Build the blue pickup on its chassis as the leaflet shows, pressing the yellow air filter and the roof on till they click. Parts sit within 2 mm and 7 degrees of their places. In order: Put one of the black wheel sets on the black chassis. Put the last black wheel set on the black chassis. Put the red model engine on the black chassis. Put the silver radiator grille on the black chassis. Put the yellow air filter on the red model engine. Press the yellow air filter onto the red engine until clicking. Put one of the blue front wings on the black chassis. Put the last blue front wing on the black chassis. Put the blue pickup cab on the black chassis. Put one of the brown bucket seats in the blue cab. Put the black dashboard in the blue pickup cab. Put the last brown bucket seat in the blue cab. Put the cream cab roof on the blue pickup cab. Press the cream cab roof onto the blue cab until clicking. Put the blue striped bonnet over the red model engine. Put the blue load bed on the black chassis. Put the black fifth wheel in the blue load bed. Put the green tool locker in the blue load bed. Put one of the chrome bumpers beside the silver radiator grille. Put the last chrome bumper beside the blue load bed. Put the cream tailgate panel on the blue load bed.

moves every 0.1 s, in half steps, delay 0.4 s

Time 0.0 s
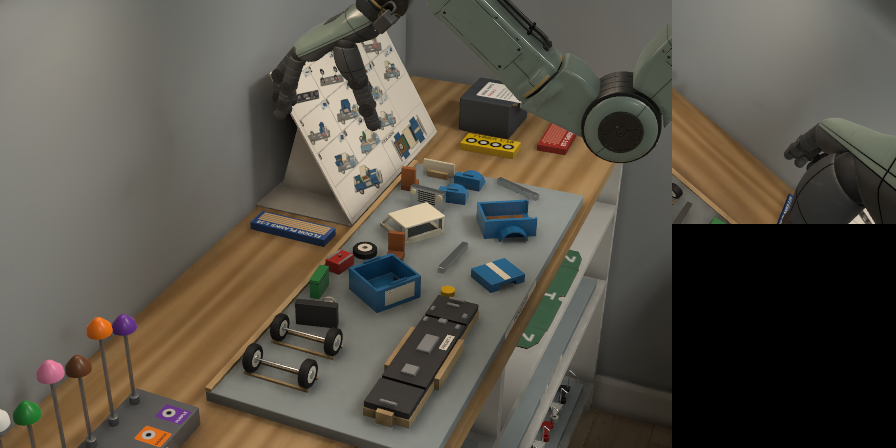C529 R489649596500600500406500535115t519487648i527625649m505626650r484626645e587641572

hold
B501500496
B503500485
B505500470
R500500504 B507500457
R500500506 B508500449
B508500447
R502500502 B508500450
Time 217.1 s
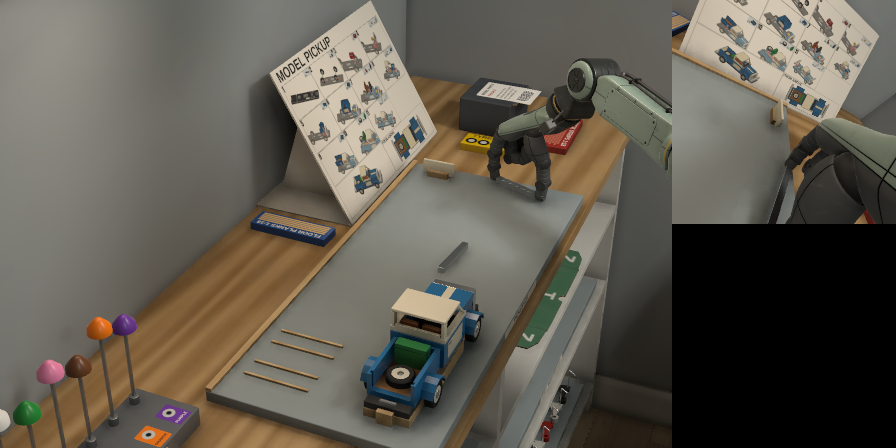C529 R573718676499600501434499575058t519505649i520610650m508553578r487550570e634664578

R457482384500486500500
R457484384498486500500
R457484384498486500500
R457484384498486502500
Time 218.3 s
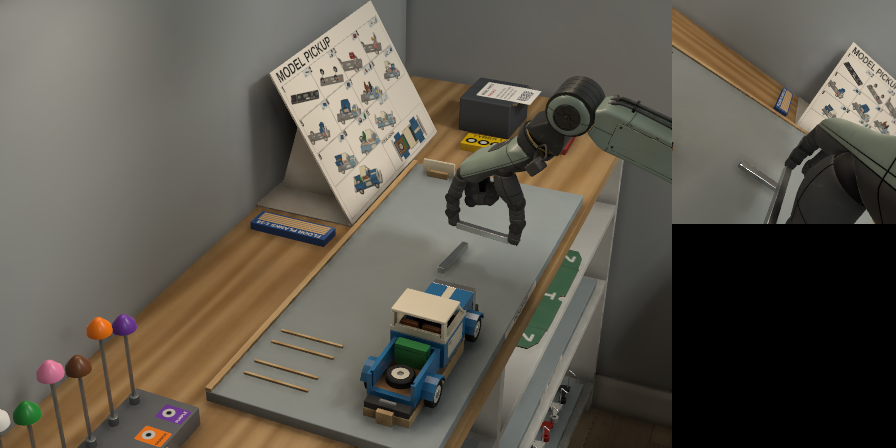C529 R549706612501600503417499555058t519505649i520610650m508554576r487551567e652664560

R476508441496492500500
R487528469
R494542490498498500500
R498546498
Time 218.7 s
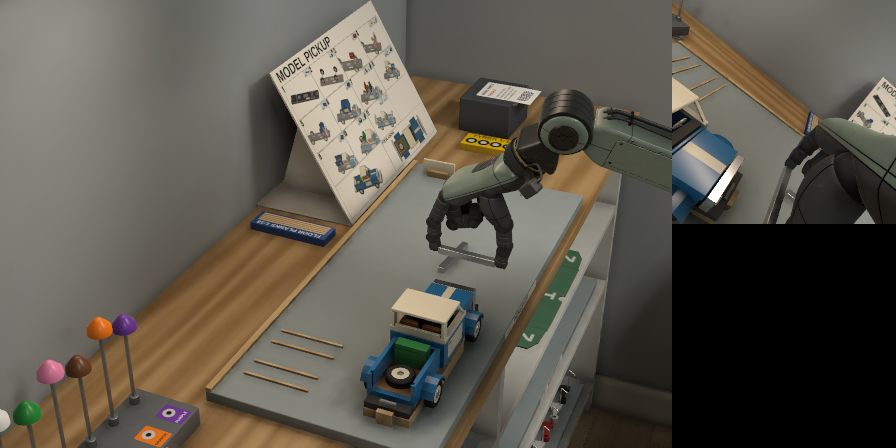C529 R540703588500600503411499546058t520505649i520610650m508554576r487552567e652664564

R500532500
R500514500
R500502500
hold
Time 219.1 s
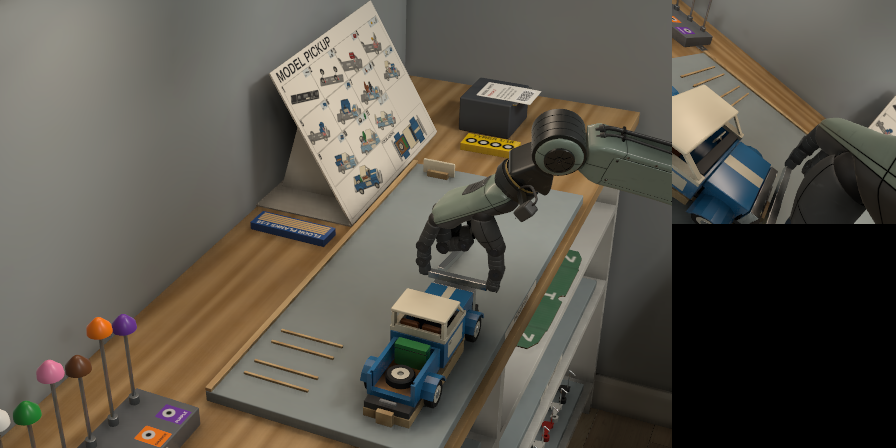C529 R537708580501600502410500543058t520505649i520610650m508554576r487552567e651664565

hold
R498502498
R498504496
R498504496
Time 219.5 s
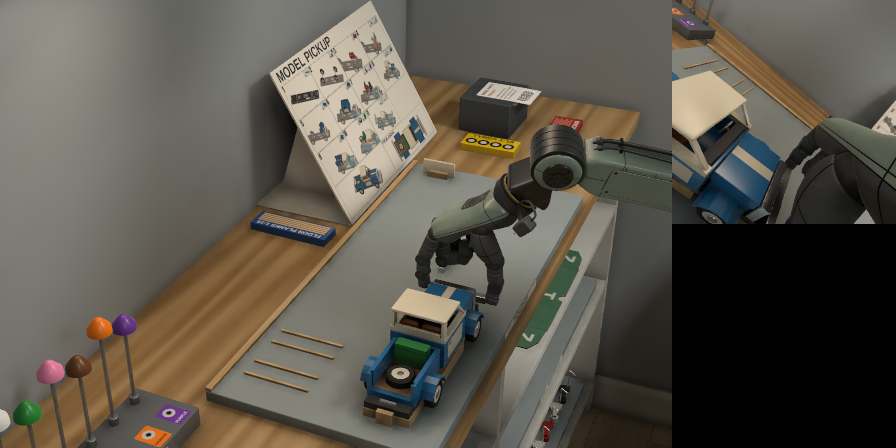C529 R537712580500600502410500543058t520505649i520610650m508554576r487552567e651664565

R498504498
R500504500
R500508500
R500508500t500516500
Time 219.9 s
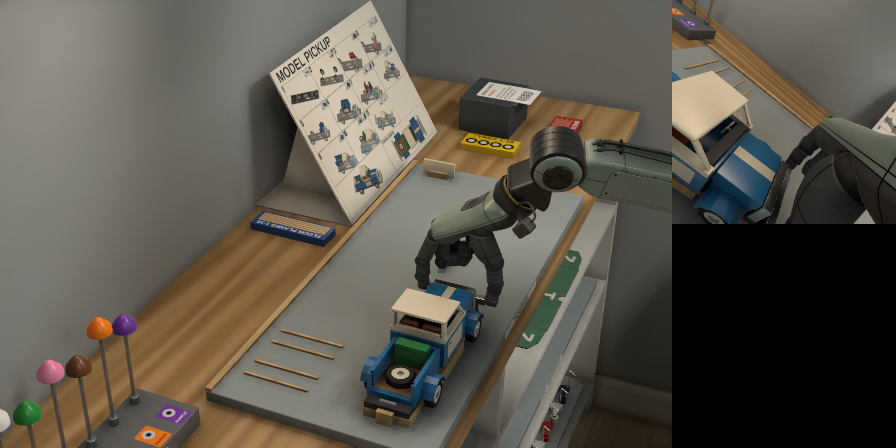C529 R536713579500600502410499543058t520505649i520610650m508554576r487552567e651664565

R500506500
hold
hold
Rt500514500i501486500
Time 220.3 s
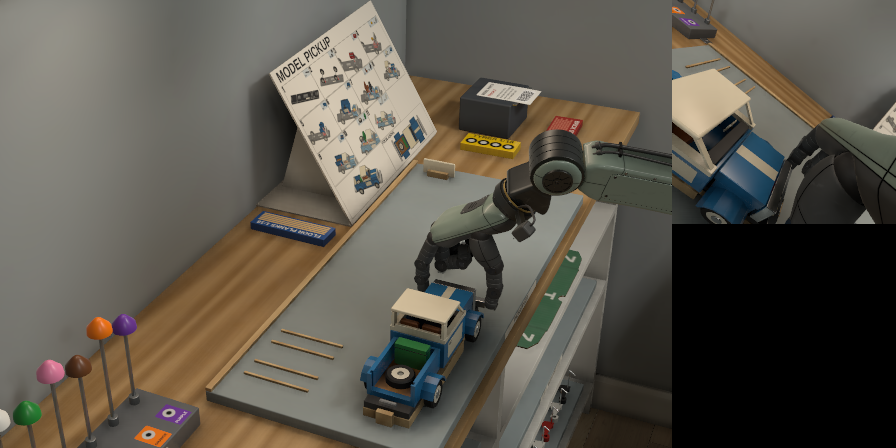C529 R536714579500600502410500543058t520505649i520610650m508554576r487552567e651664565

Rt500506500i500494500
Rt500499500i500501500
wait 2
Rt500499500i500501500
Rt500498500i500502500
Rt500496500i500504500
Rt500497500i500503500
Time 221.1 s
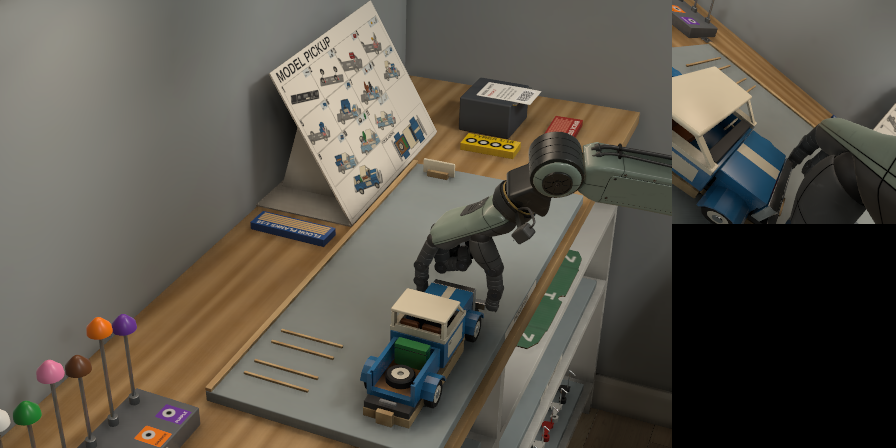C529 R536714579500600502410499543061t520503649i520612650m508554576r487552567e651664565

Rt500496500i500501500m500499506r500498505
Rt500498500i500499500m500498509r500496508
Rm500498509r500497509
Rm500500507r500499507
Rm500501505r500500505
hold
Ri500501500m500500502
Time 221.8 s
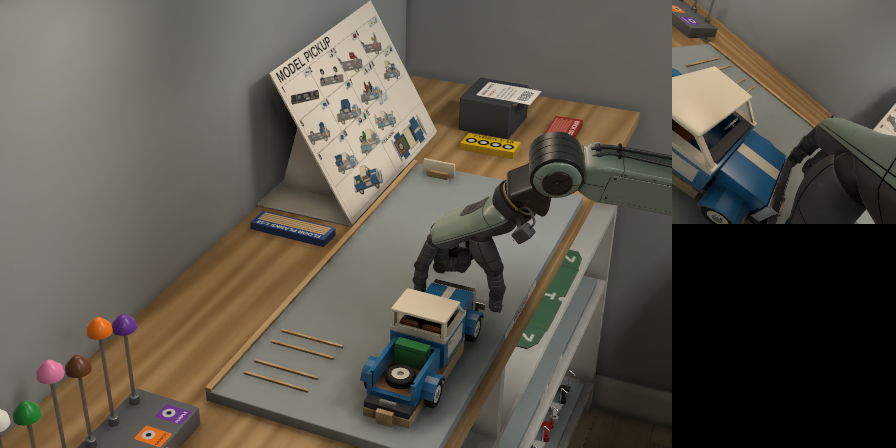C529 R536714579500600502410499543068t520497648i520615650m508553581r487550571e651664565

R500486500t500496500i500504500
R500468500t500495500i500506499
R502466510500490500500
R501480524500476500500i500502500
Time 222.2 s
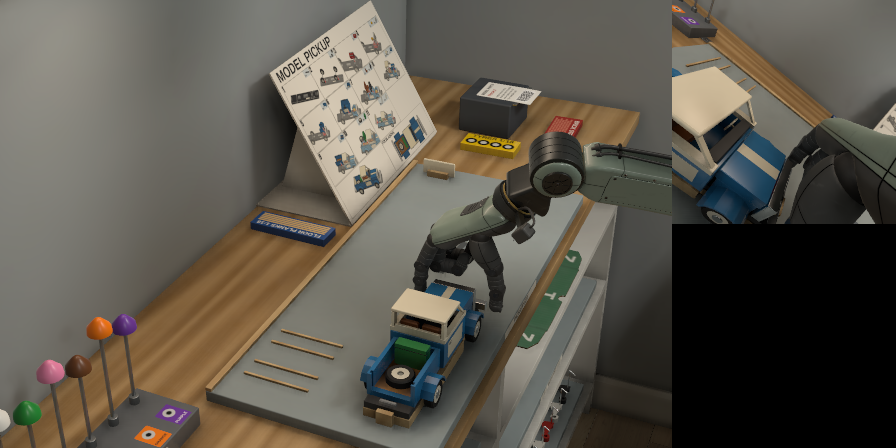C529 R536714579500600502410499543068t520497648i520615650m508553589r487548579e651664565

R503492534500464500500
R502500538500460500500
R502504538500458500500
R502506540500456500500
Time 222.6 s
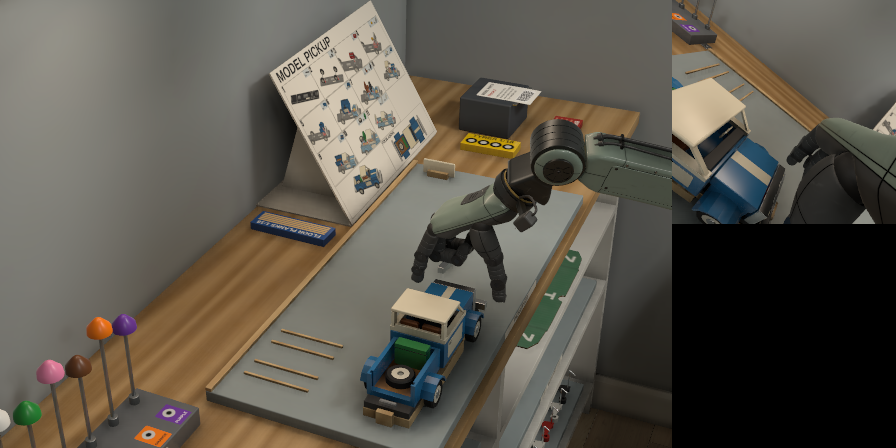C529 R536709580500600502408499540075t520492648i520620649m508552590r487548579e651664565

R502504542500456500500
R502504542500456500500
R502504544500452500500
R502504550500446498500
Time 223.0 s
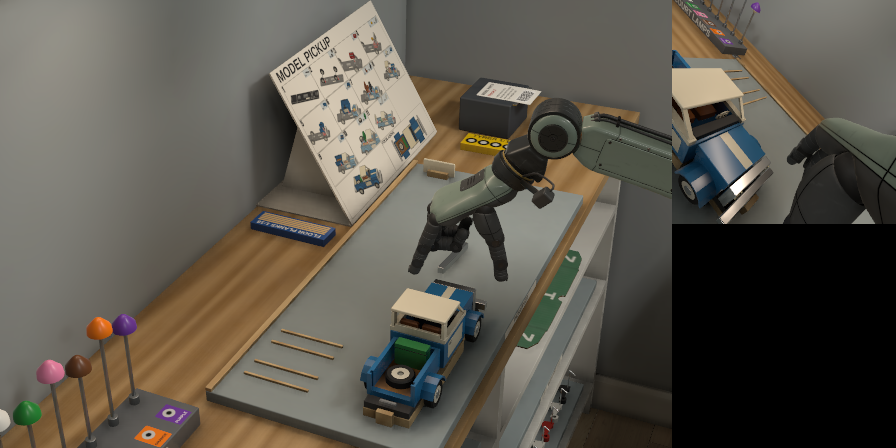C529 R537709588500600502401499512075t520492648i519621650m508552590r487548579e649664563

R502506556500442498500
R502508558498438498500
R504506558500436498500
R504506558500438498500
